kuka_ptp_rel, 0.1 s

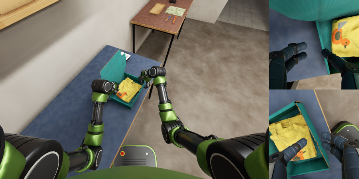R joints -10 16 93 27 -72 146, 612 -70 142, 5 9 -99, -71 -69 -10, 29, tips 0 -23 145, 12 23 147, -12 23 147. L joints -8 -1 121 14 -86 140, 493 166 170, 9 19 -98, 69 -72 -8, 30, tips 0 24 146, 12 -23 147, -12 -23 146. Torso joints 689. Base. Head 0 58. Camera 103 0 880, 53 0 -85, 0 -100 0

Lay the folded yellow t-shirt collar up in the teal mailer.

R: GRIP(29.8)
L: PTP_REL {A1 -0.82, A2 1.39, A3 -2.88, A4 -1.71, A5 1.55, A6 0.75}
L: GRIP(30.3)
